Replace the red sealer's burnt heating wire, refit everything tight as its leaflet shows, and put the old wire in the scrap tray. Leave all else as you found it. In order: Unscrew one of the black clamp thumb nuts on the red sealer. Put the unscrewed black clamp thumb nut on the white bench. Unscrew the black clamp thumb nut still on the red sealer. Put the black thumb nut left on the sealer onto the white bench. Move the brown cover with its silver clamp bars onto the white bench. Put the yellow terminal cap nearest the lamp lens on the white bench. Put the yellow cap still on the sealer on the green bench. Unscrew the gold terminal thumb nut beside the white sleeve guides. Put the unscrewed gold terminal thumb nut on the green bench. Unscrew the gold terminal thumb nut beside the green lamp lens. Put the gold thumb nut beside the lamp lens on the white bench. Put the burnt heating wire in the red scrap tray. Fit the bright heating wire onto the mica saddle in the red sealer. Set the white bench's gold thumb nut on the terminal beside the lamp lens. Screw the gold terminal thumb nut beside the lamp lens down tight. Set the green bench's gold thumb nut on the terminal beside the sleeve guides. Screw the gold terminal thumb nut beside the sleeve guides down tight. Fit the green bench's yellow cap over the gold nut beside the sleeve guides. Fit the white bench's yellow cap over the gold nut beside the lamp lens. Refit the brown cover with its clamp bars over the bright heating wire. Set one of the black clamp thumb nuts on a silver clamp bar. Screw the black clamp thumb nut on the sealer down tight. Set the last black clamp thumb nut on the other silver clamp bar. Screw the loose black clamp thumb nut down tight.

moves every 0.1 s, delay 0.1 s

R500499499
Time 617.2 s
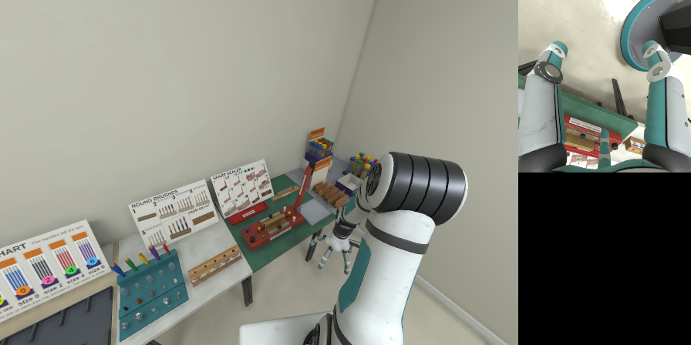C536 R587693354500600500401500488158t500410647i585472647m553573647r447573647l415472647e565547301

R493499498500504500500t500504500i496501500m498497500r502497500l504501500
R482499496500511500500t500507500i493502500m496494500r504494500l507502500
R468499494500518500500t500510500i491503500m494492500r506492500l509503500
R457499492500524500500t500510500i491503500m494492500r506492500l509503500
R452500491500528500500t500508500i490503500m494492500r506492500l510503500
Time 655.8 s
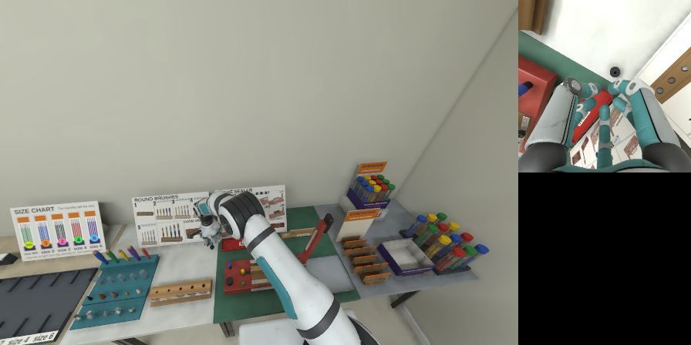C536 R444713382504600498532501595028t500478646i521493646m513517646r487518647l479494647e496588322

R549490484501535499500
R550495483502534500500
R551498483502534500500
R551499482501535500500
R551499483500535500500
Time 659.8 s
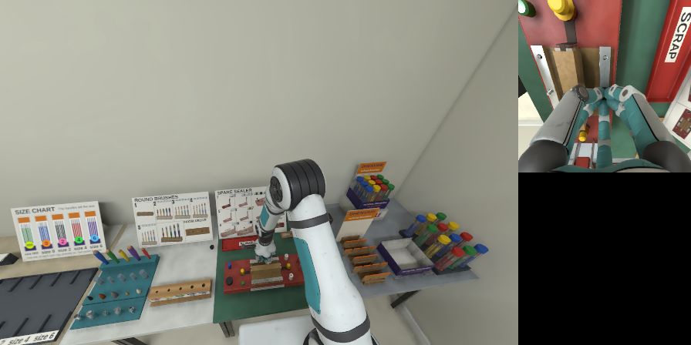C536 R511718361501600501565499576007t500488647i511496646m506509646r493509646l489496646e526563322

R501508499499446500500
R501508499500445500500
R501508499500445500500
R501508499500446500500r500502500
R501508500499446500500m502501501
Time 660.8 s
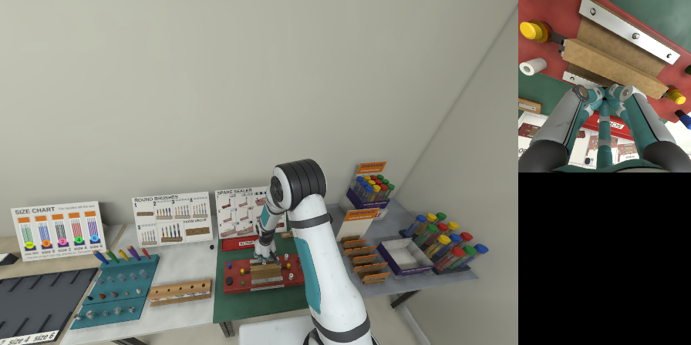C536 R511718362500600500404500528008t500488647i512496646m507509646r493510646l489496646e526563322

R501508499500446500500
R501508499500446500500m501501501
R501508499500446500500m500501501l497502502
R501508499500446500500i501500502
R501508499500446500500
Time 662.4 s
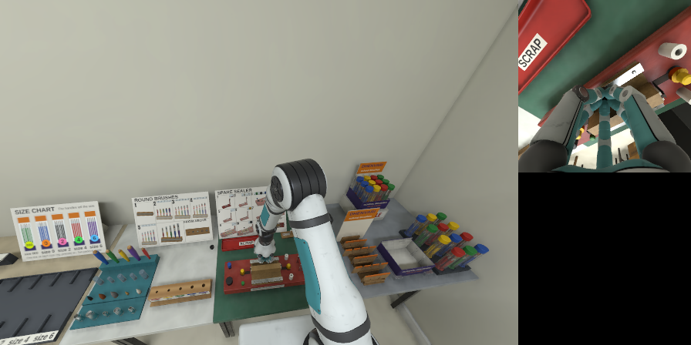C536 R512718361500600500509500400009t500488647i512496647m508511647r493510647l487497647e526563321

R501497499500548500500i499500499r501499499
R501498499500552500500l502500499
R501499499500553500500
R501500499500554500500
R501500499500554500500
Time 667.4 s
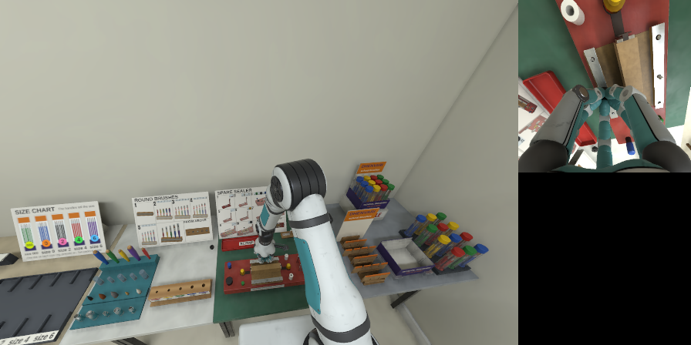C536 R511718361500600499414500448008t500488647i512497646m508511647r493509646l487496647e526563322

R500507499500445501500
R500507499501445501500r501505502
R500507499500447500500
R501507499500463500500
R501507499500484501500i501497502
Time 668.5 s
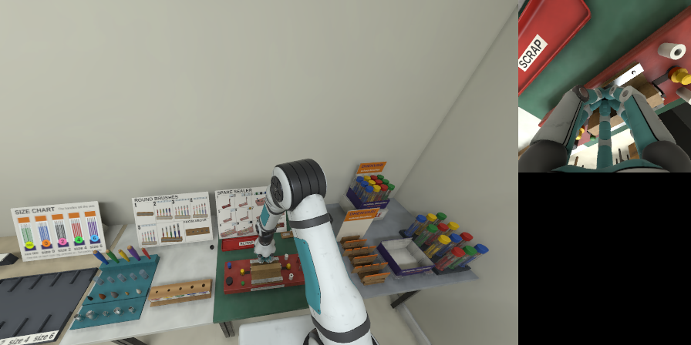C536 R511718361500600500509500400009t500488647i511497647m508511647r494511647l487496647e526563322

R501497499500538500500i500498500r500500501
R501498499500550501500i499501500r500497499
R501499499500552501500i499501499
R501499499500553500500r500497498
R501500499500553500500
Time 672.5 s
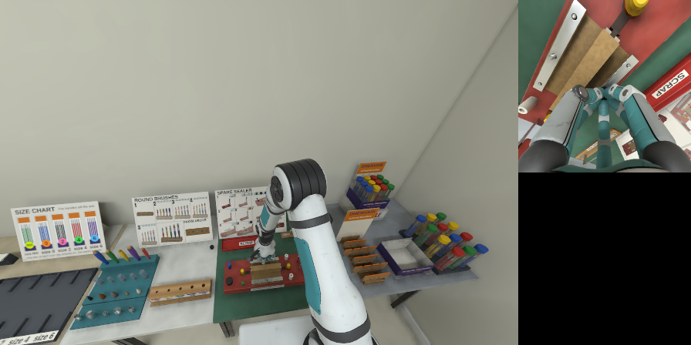C536 R511718362500600501504499600008t500488647i511496646m507509646r492509647l487495648e526563322

R501507498500445500500m501501501
R501507498500445500500r502503501
R501507498499445500500i501502501
R501507499499445499500r503503501
R501507499500445499500
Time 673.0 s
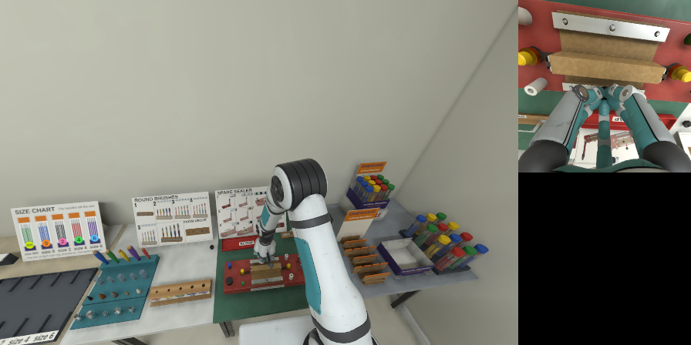C536 R511718361499600500418499557008t500488647i511496647m507509646r493509647l487495647e526563322

R501507499500445500500i500502501m501501501r502504501
R501507499500446500500
R501507499500446500500
R501507499500445500500
R501507499500445500500
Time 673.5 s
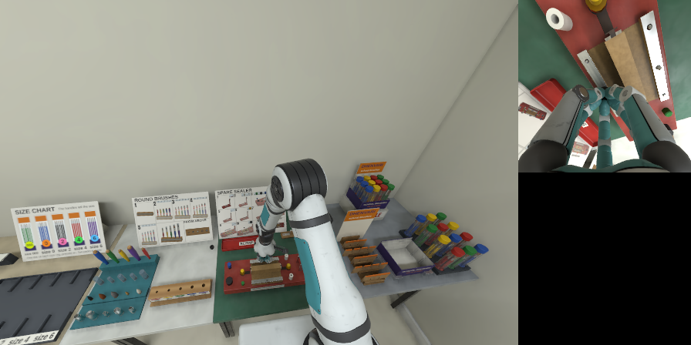C536 R511718361500600500407499463008t500488647i511497647m507510647r493509647l487496647e526563322

R501507499501445500500
R501507499501445500500r502504500
R501507499500445500500
R501507499500449500500i501500500r502502500
R501507499500467500500r500499500
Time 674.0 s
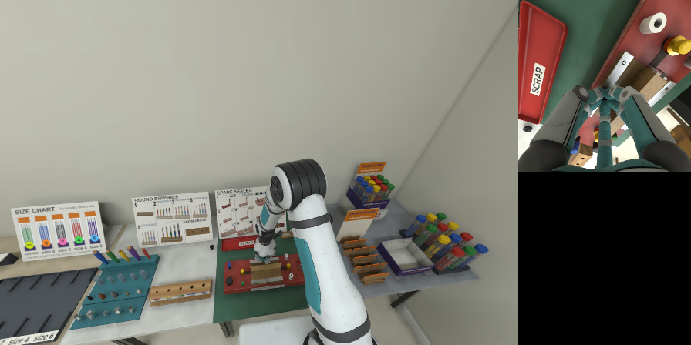C536 R511718361500600500480500402009t500488647i511497647m507511647r493511647l487496647e526563322

Rl502500499
R501507499500497501500
Ri501500501m502499501l503501499
hold
R501506500i501500501
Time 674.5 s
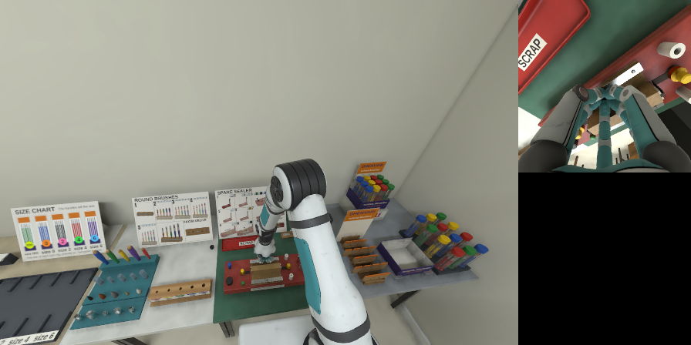C536 R511718361500600499508499400008t500488647i511497646m506510646r493510646l487495647e526563322

R501501500
R501497499500503500500m503499501l504502498
R501496499501521500500l503501499
R501497499501541500500i499500499m500500499l501500499
R501499499500551500500i499500499m499500499
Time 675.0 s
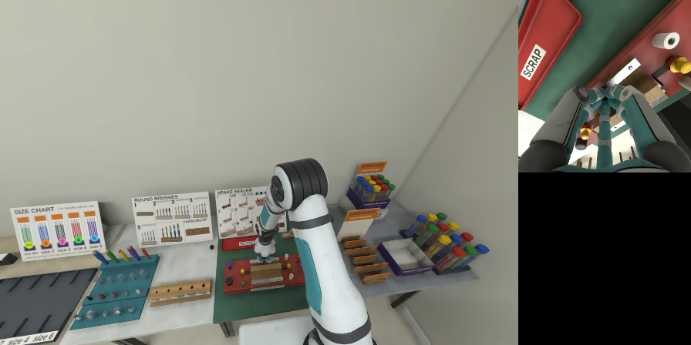C536 R512717361500600500487500401009t500488647i513496647m509510648r493510647l488496647e527562320

R501499499500553500500
R501499499500553500500
R501499499500553500500l501500500
R501500499500553500500
R501500500501553500500
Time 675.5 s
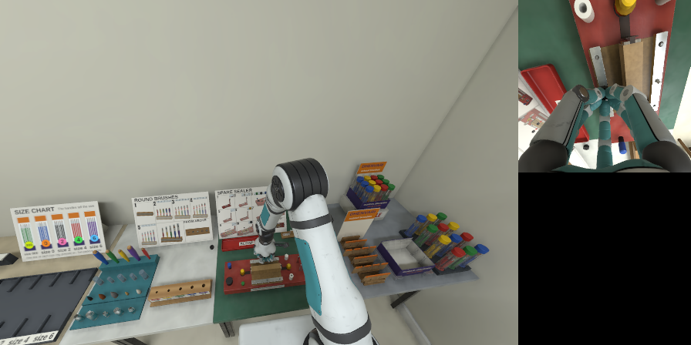C536 R512717361500600499410500456009t500488647i512496647m508510647r493510647l488496647e527562320

R501500500501553500500
R501499499500553500500
R501499499500554500500
R501499499500554500500
R501499499500553501500
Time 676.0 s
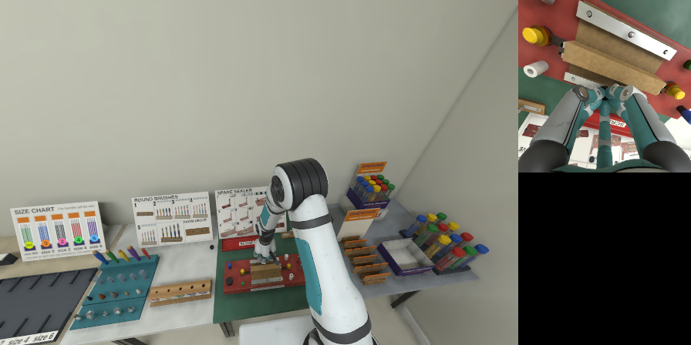C536 R512717361500600500414500551009t500488647i512496647m508510647r493510647l488496647e527562320

R501499499500553501500
R501500499500553500500
R501500499500553500500
R501499500500553500500
R501499500500554500500
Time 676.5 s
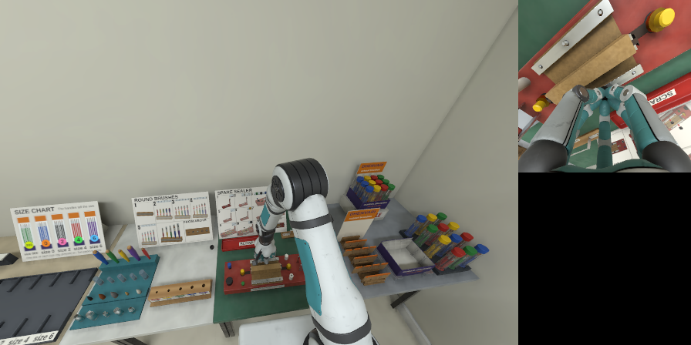C536 R512717361500600500495500600009t500488647i512496647m508510647r493510647l488496647e527562320

R501499499500554500500
R501499499500553500500
R501499499500553500500
R501500499500553500500
R501500499501553500500
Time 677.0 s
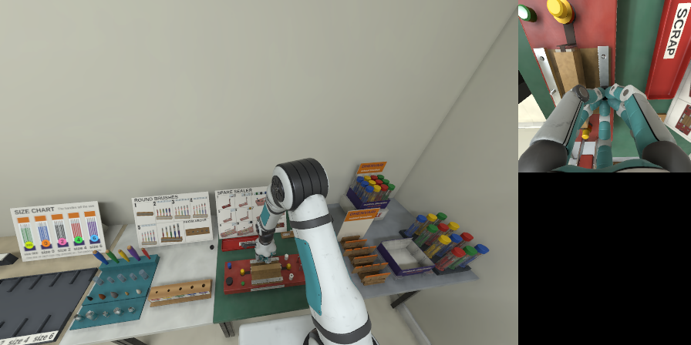C536 R512717361500600500581500558009t500488647i512496647m508510647r493510647l488496647e527562320

R501499499501553500500
R501499499500553500500
R501499499500553500500
R501503500500540500500
R501508499500518500500
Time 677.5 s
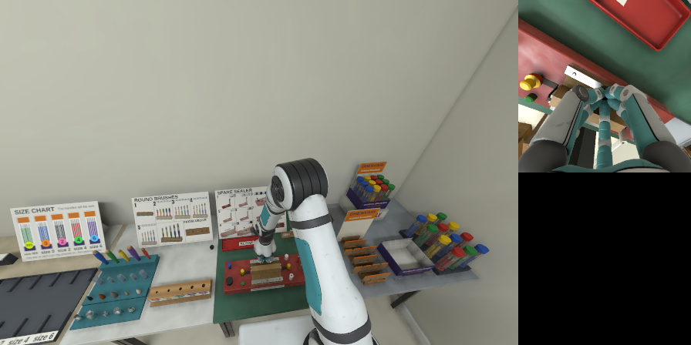C536 R512717361500600500594500466009t500488647i512496647m508510647r493510647l488496647e527562321

R501508499500491500500
R501507499500465500500i499500500m499499500
R501507499500450500500
R501507499500446500500
R501507499500445500500
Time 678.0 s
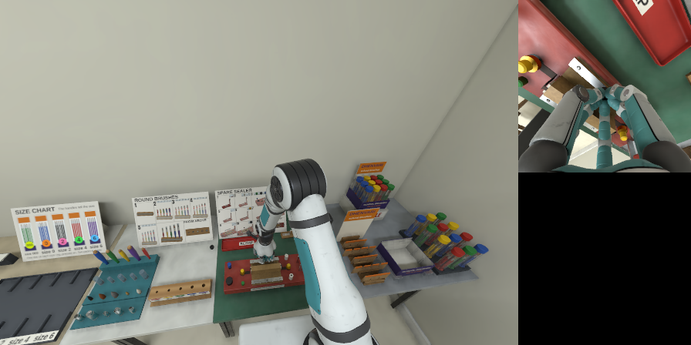C536 R511718361500600500600500509009t500488647i512497646m508511647r493510646l489496646e526563322

R501507499500445500500i498499500
R501507499500445500500
R501507499500445500500l500501500
R501507499500445500500r501499500
R501507499500445500500
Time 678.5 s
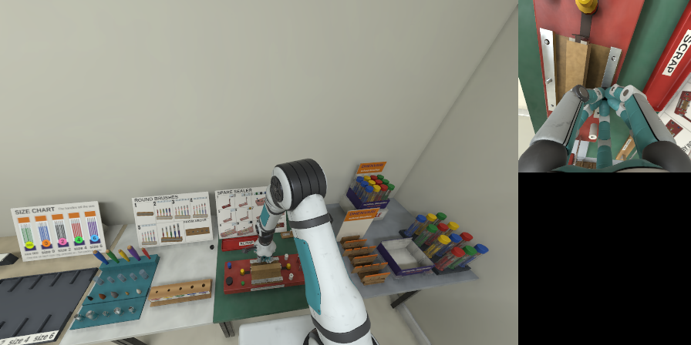C536 R511718361500600501547499588009t500488647i512497646m507510647r492510646l488496646e526562322

R501507499499446500500i498499500
R501507499499446500500
R501507499500445500500
R501507499500445500500
R501507499500445500500i498499501
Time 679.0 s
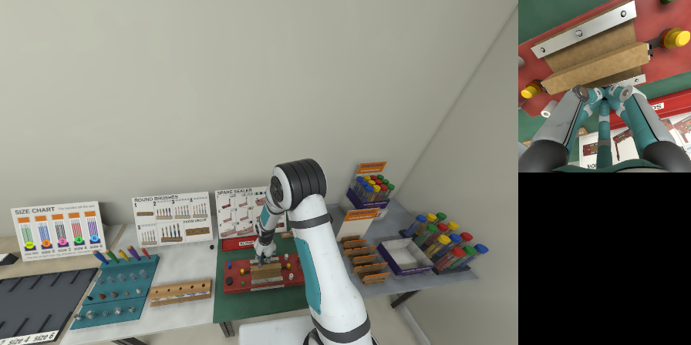C536 R511718361500600500452500588008t500488647i512496646m507510647r492509646l488495646e526562322

R502507499500445500500
R502507499500445500500r502500501l501502501
R501507500500446500500l501502500
R501507500500446500500
R501508500500445500500r501501500
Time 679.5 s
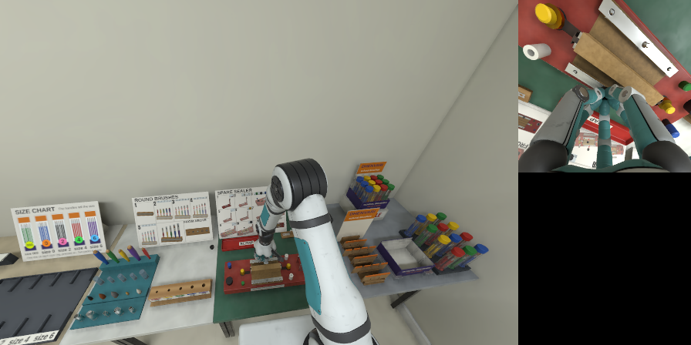C536 R511718361500600500400500508008t500488647i511496647m507510647r493509647l488496647e526562322

R501508499500445500500i499499500
R501508499500445500500l500501500
R501508500500445500500r502502500
R501507500500445500500i499498500
R501507499500445500500l500501500
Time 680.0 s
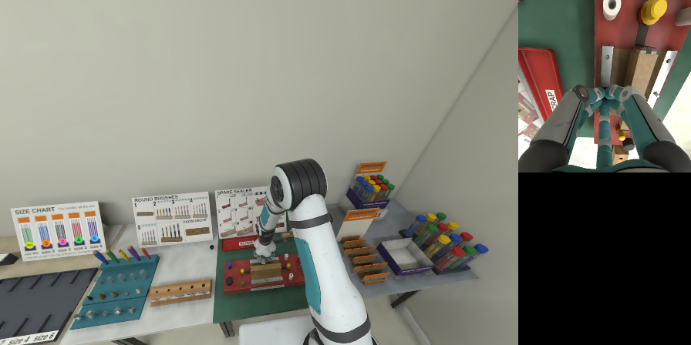C536 R511718361500600500439500421008t500488647i512497647m507510647r493509647l489496647e526563322

R501507499500445500500r502501500
R501507499500452500500i498498500
R501507499500472500500i498497499
R501506499500489501500
R501501499
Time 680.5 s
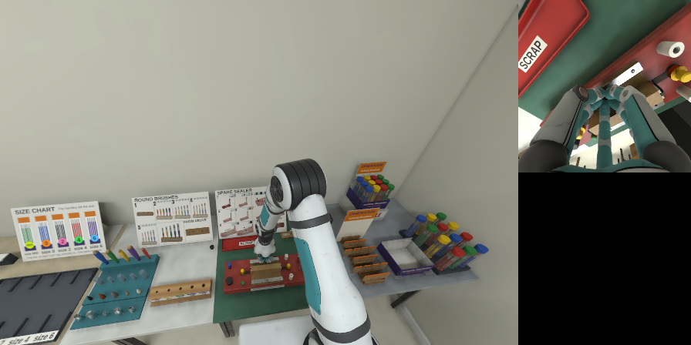C536 R511718361500600500508500400008t500488647i511497646m508511647r493509646l489496646e526562322

R502497499500499500500r501502500
R501496499i500500501r500501500
Ri500501500
Rr499499500
hold
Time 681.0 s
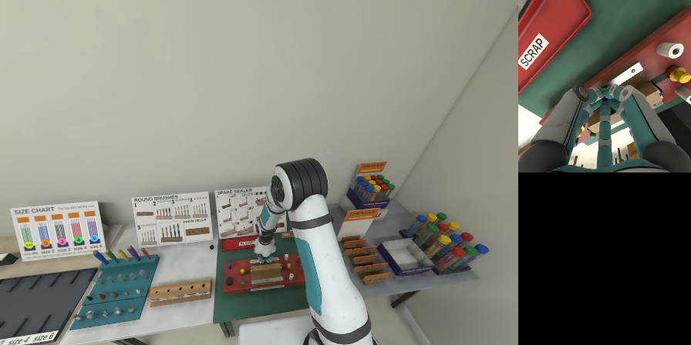C536 R512717361500600500509500400009t500488647i512496647m508510648r493511647l488497647e527562320

Rt500498500i502499500m500501499r499501500l498499500
R501500499499500500500t500495500i505498500m503504499r497504500l495498500
R501500500498499500500t500491500i508497500m505507500r495506500l492497500
R501499500498499499500t500491500i508497500m505507500r495507500l492497500
R501499500498499499500i506498500r496505500
R501499499498499499500t500498500
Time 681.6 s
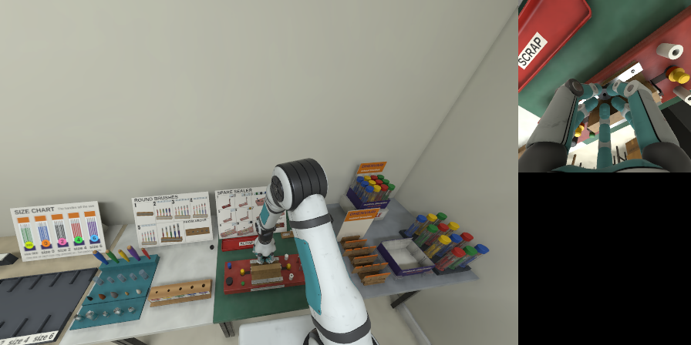C536 R512717361501600497510497401026t500478647i519493646m512517647r488517647l480494647e527562321

R501499499498499500500
R501499500498498500500
R501501500
R501506500
R501509499
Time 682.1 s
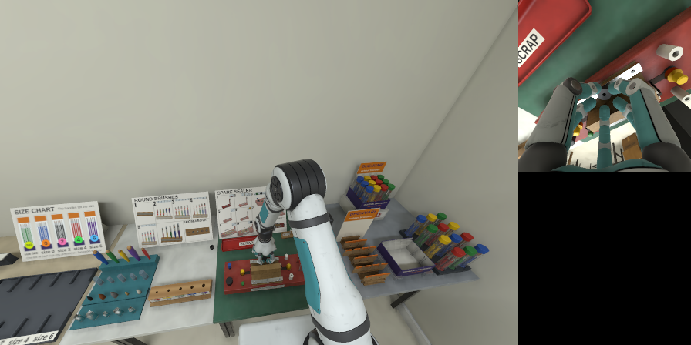C536 R512717361502600494513494401029t500477647i522493646m513518647r487518647l479493647e526563322

R501509499
R501506499
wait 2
R501500498t500501499l501500499
Rt500505499i496501500m498497500r503498500l505501499
Rt500505500i496502500m497497500r503497500l505502500
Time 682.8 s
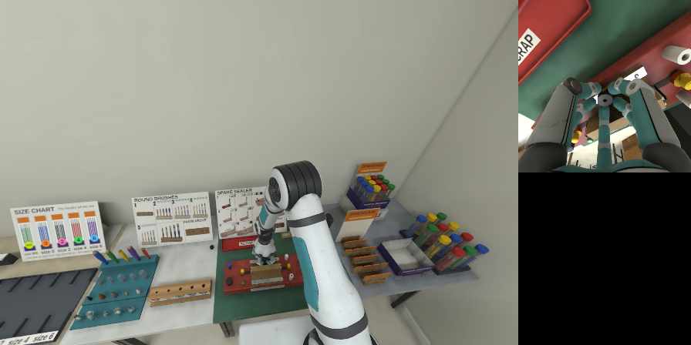C536 R512721361502600494513494401028t500478647i522493646m513517646r487517646l479493647e526566324

Ri495502500m497497500
R501499499500500500500i495502500m497496500r503497500l504502500
Rt500503499i496502498m497497498r503497498l504501498
Rt500508496i489504494m493491494r507491494l511503494
R501496499t500512493i483506489m490486489r510486490l517505489
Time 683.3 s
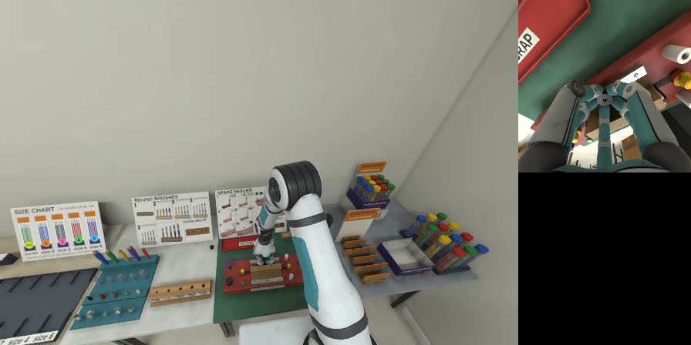C536 R512721361502600494513494401021t500482647i518494648m511515647r489515647l483494647e526566324

R501490499t500512493i483506489r511486490l517506489
R501485499m490486490r511487490
R501483500l517505490
R501484500l517504490
R501484500
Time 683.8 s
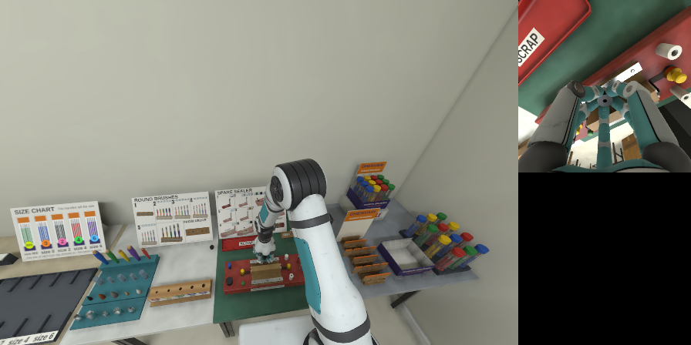C536 R512716361502600494513494401018t500483646i517494646m510514646r489513646l484495646e527562321

R501489499
R501495499
hold
hold
R491491502501512499500
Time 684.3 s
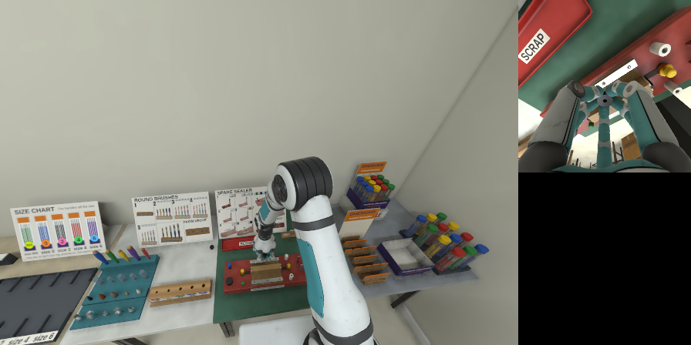C536 R512711361502600494513494401018t500483646i517494646m510514646r489513646l484495646e528559318

R480485505501524499500
R466488508502534499500
R457496510502540499500
R451500513502542499500
R451500513502543499500
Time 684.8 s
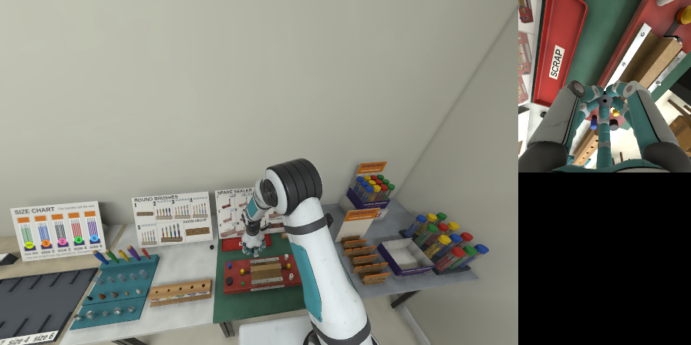C536 R495707365502600496459497409018t500483646i517494646m510514646r489513646l484495646e522560316

R452499512502543500500
R452498512502543500500
R451499512502544500500
R449499513502545501500
R448499513502546501500
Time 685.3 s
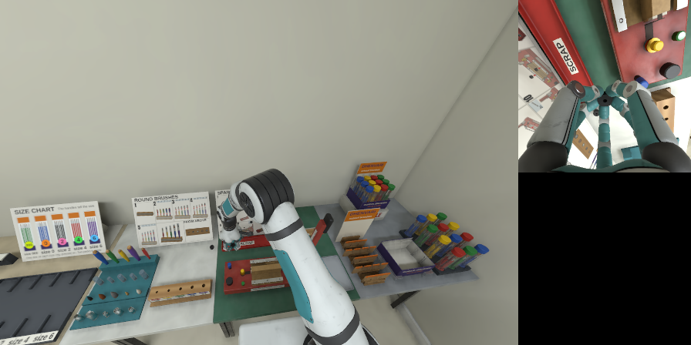C536 R468707372501600499406500466018t500483646i517494646m510514646r489513646l484495646e509568317

R449499513502546501500
R449500513502545502500i485507490r512488490l517503490
R449502513502545502500
R451509512502546502500
R454518511502546502500
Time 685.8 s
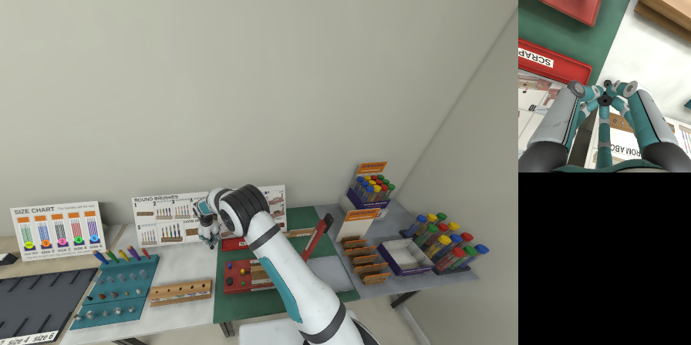C536 R440708379500600502412499548018t500483646i517494646m510514646r490513646l484495646e497581319

R462529509502545503500
R472540507502545503500
R484544504502541503500
R493543502501535503500
R498534500501522503500
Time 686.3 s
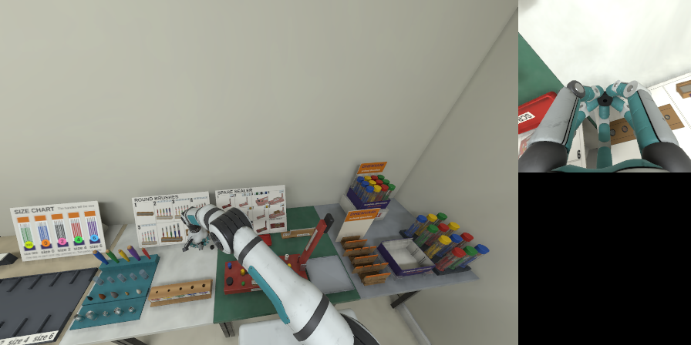C536 R424727383499600505474495596018t500483646i517494646m510514646r490513645l484495646e487605321

R501524499501509502500
R501511499
R502504499
hold
hold
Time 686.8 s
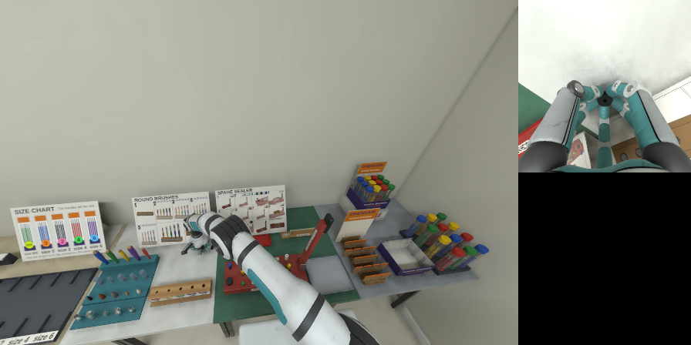C536 R423736383498600506487494599018t500484646i517494646m510514646r490513646l484495646e485614323

Rt500507496i489505494m493491494r508492494l511502494
Rt500502499i497501499m498498499r502498499l503501499
Rt500499500i501500500m501500500r500501500l499500500
hold
Rt500499500m500500499r500500499l499499500
Rt500498500i501500499m500500499r499500499l499499500
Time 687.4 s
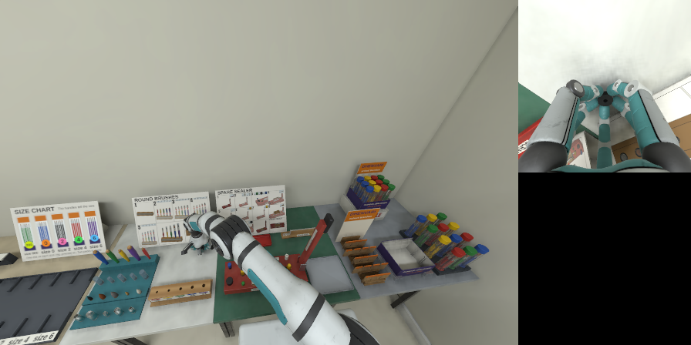C536 R423736384498600506487494599021t500483646i519494646m512516647r489515646l483495646e485614323

R502497499m500501499l498499500
R502487499t500498501i501499500
R501473499l499499500
R501460499499500500500
R502453499498500499500t500499500m500500501r500501501l499500500
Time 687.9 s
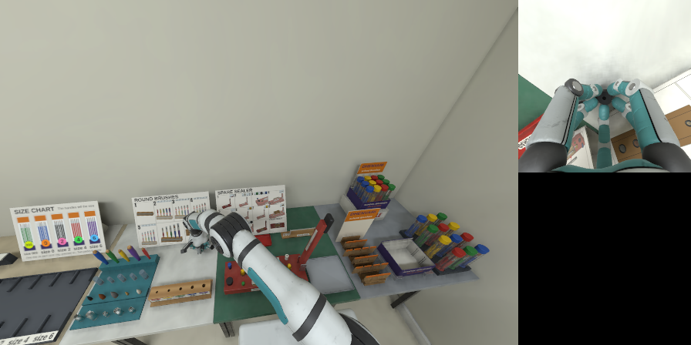C537 R423731383498600506487494599024t500480646i520493646m512516646r488515645l481494646e486610322

R507451498498500499500m501501501
R514454495498500499500r500502501l498500501
R524461490498500499500t500499500
R532471487497500499500
R534483487
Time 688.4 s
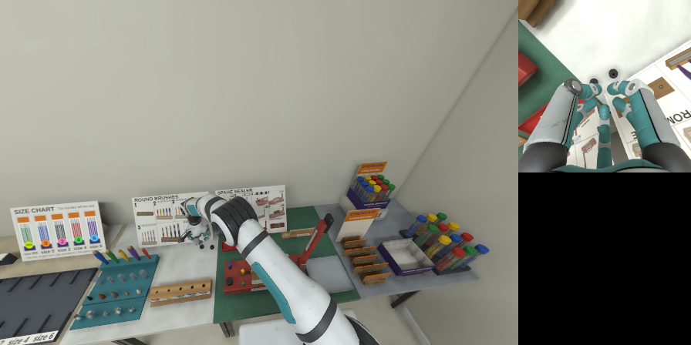C536 R429708381499600503487497599026t500479646i520493646m513517646r488517646l480494647e491590319

R528493489498500499500i501500501
R515498493
hold
hold
Rt500498501i502500501m501501501r499501501l498499501
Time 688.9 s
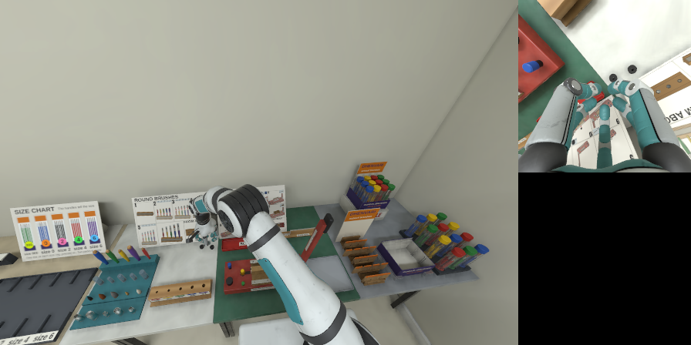C536 R439704377500600500487500599027t500479646i521493647m513517646r488517646l479494647e496580318

Rt500486505i519494505m508511504r492511504l481493506
Rt500463507i542487506m522530506r478530506l458486506
Rt500447503i572477492m533545502r467545502l428476492
Rt500450496i568478482m532544496r468544496l431478481
Rt500467493
